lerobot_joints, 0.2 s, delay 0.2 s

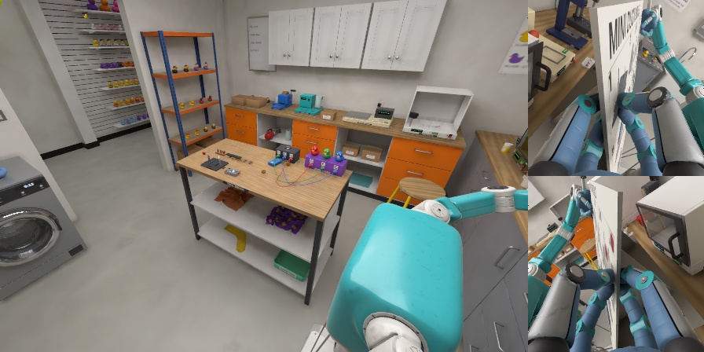R joints 71 68 -32 89 -36 61 -61, 500 -187 387, 14 97 -20, 26 -23 -94, 0, tips 0 -9 118, 5 0 123, 0 5 124, -11 0 120. L joints 72 69 -34 89 -34 61 -63, 499 186 382, 13 -97 -21, -25 -23 94, 0, tips 0 9 119, 5 0 123, 0 -4 124, -11 0 120. Torso joints 411. Base. Camera -57 -566 806, -52 68 -52, 80 60 -1
{"right_j1.pos": 71.1, "right_j2.pos": 68.4, "right_j3.pos": -31.9, "right_j4.pos": 89.1, "right_j5.pos": -36.2, "right_j6.pos": 61.3, "right_j7.pos": -61.2, "right_grip.pos": 0, "right_thumb_x.pos": 0.0, "right_thumb_y.pos": -8.6, "right_thumb_z.pos": 118.5, "right_index_x.pos": 5.4, "right_index_y.pos": 0.0, "right_index_z.pos": 122.8, "right_middle_x.pos": 0.0, "right_middle_y.pos": 4.9, "right_middle_z.pos": 123.6, "right_ring_x.pos": -10.7, "right_ring_y.pos": 0.0, "right_ring_z.pos": 119.9, "left_j1.pos": 71.8, "left_j2.pos": 69.3, "left_j3.pos": -34.2, "left_j4.pos": 89.1, "left_j5.pos": -34.2, "left_j6.pos": 61.2, "left_j7.pos": -62.8, "left_grip.pos": 0, "left_thumb_x.pos": 0.0, "left_thumb_y.pos": 8.9, "left_thumb_z.pos": 118.6, "left_index_x.pos": 5.5, "left_index_y.pos": 0.0, "left_index_z.pos": 122.7, "left_middle_x.pos": 0.0, "left_middle_y.pos": -4.5, "left_middle_z.pos": 123.9, "left_ring_x.pos": -10.8, "left_ring_y.pos": 0.0, "left_ring_z.pos": 119.9, "t1.pos": 411.4, "forward.pos": 0.0, "left.pos": 0.0, "turn_left.pos": 0.0}

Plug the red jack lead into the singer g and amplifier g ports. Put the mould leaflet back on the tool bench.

{"right_j1.pos": 71.0, "right_j2.pos": 68.5, "right_j3.pos": -32.0, "right_j4.pos": 89.0, "right_j5.pos": -36.4, "right_j6.pos": 61.1, "right_j7.pos": -61.2, "right_grip.pos": 0, "right_thumb_x.pos": 0.0, "right_thumb_y.pos": 8.4, "right_thumb_z.pos": 106.5, "right_index_x.pos": -35.6, "right_index_y.pos": 2.0, "right_index_z.pos": 71.8, "right_middle_x.pos": -1.0, "right_middle_y.pos": -38.1, "right_middle_z.pos": 68.6, "right_ring_x.pos": 24.3, "right_ring_y.pos": 3.0, "right_ring_z.pos": 85.9, "left_j1.pos": 72.0, "left_j2.pos": 69.2, "left_j3.pos": -34.5, "left_j4.pos": 88.8, "left_j5.pos": -34.6, "left_j6.pos": 61.0, "left_j7.pos": -62.6, "left_grip.pos": 0, "left_thumb_x.pos": -1.0, "left_thumb_y.pos": -7.2, "left_thumb_z.pos": 107.8, "left_index_x.pos": -34.5, "left_index_y.pos": -2.0, "left_index_z.pos": 72.7, "left_middle_x.pos": -1.0, "left_middle_y.pos": 38.5, "left_middle_z.pos": 66.8, "left_ring_x.pos": 24.2, "left_ring_y.pos": -4.0, "left_ring_z.pos": 85.9, "t1.pos": 411.4, "forward.pos": -75.8, "left.pos": 11.8, "turn_left.pos": -8.6}
